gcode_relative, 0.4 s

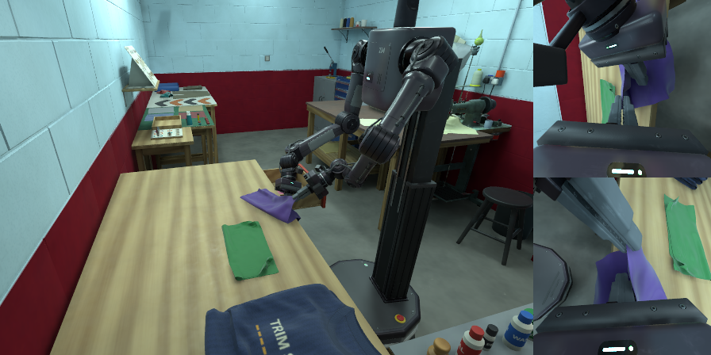R 451 29 819, 14 67 -73, 88 25 40, 0. L 426 61 885, 83 1 -56, -56 -1 -83, 3. Base. Camera 680 1085 1463, -12 -90 -42, -99 13 0

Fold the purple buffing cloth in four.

T1 G91 G1 X12.2 Y5.8 Z0.3 A0.0 B0.0 C0.0 S4.3
T2 G91 G1 X0.3 Y0.1 Z-0.2 A0.0 B0.0 C0.0 S5.4
